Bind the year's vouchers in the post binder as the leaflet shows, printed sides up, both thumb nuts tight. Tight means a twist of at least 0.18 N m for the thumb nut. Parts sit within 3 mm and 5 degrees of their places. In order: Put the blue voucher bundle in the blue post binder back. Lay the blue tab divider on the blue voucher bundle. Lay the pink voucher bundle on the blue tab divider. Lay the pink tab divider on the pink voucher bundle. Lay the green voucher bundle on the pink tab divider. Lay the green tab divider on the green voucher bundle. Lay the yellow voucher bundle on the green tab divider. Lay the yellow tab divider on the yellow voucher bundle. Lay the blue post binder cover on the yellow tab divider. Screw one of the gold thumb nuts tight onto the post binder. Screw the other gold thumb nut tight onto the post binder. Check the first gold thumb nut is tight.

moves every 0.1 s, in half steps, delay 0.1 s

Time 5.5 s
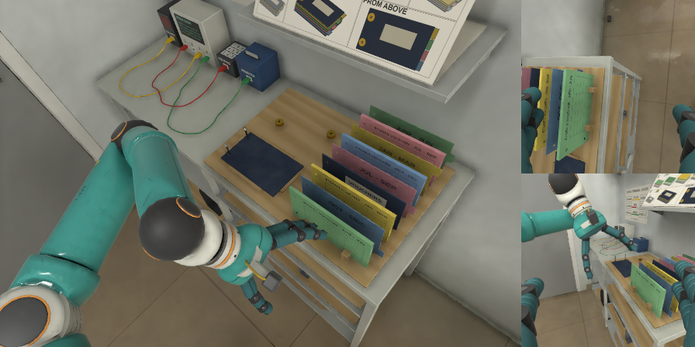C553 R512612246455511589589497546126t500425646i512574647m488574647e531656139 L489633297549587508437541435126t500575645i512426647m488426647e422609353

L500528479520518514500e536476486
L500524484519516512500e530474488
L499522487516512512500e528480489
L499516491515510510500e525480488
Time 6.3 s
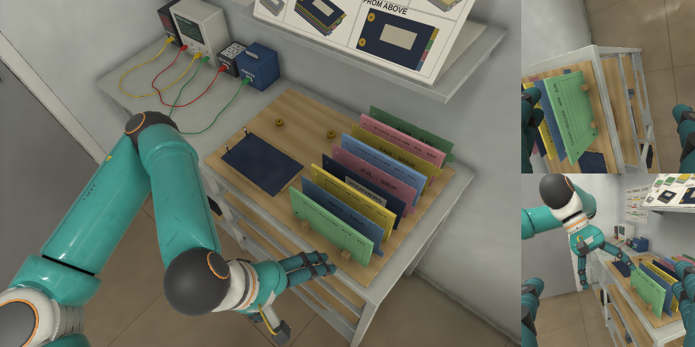C553 R512612246455511589589497546126t500425646i512574647m488574647e531656139 L488642292538591519420542457126t500575645i512426647m488426647e435600347

hold
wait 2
B503503502
B508508505
B513513509
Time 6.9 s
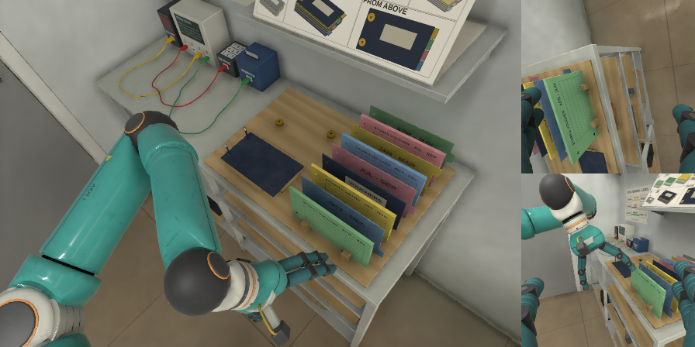C553 R512612246454511588589497546126t500425646i512574647m488574647e531656140 L488641292538591520420542457126t500575645i512426647m488426647e435600348

L500502504 B518517512
B522522515
B526525518
B529529520
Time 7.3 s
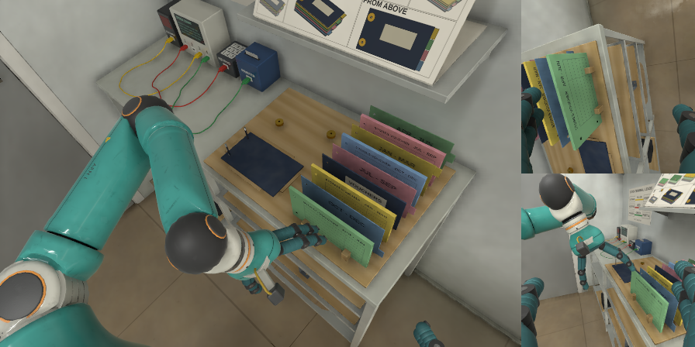C553 R512612262451511587587497549126t500425646i512574647m488574647e534656153 L486641306537591521422542454126t500575645i512426647m488426647e431600358

B532532522
B534535523
B536536525
B538538526
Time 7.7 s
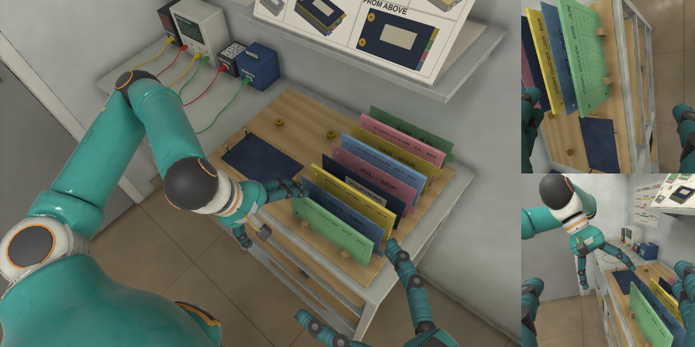C553 R509612287445511583583497555126t500425646i512574647m488574647e539656179 L480641330535591523425542449126t500575645i512426647m488426647e422600377

B538539527
B538539527
B537538526
B536536525
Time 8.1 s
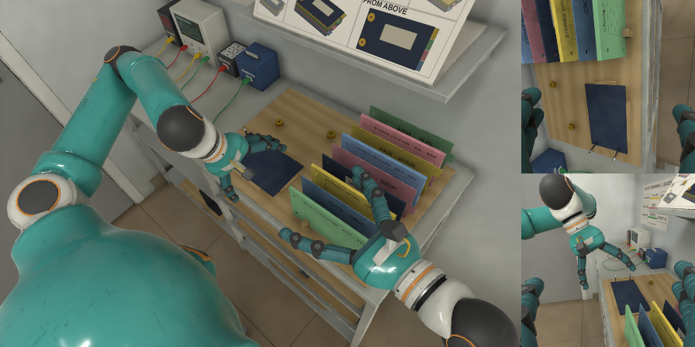C553 R503612318439511578579497562126t500425646i512574647m488574647e542656212 L471642358533591526430542443126t500575645i512426647m488426647e410600400

B535535524
B533533523
B530530520
B526526518
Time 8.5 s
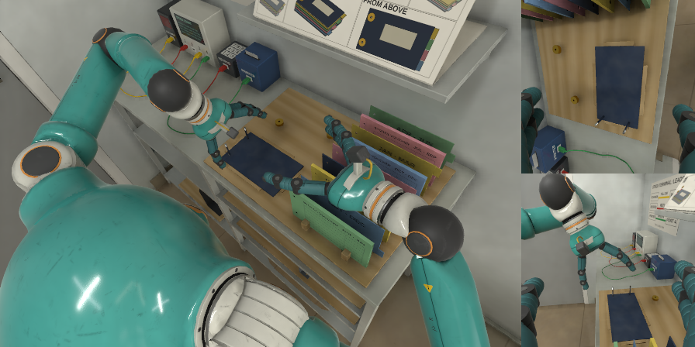C553 R497612344433511574574497567126t500425646i512574647m488574647e543656242 L462642382531591528434542438126t500575645i512426647m488426647e397600420

B522522515
B518518513
B514513509
B509509506
